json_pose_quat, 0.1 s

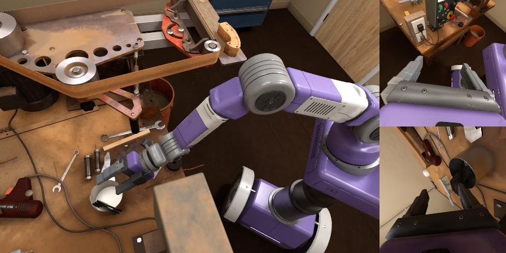R 427 -713 888, 69 -55 -47, -15 53 -84, 72. L 428 24 1112, -3 -75 -67, -100 4 0, 94. Camera 542 -491 1567, -51 -13 -85, -44 89 13
{"right": {"position": [0.427, -0.713, 0.888], "rotation": [0.294, -0.243, 0.822, -0.423], "gripper": 0.072}, "left": {"position": [0.428, 0.024, 1.112], "rotation": [0.295, 0.633, -0.657, 0.283], "gripper": 0.094}}

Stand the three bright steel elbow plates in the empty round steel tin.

{"right": {"position": [0.418, -0.696, 0.919], "rotation": [0.295, -0.244, 0.822, -0.421], "gripper": 0.085}}
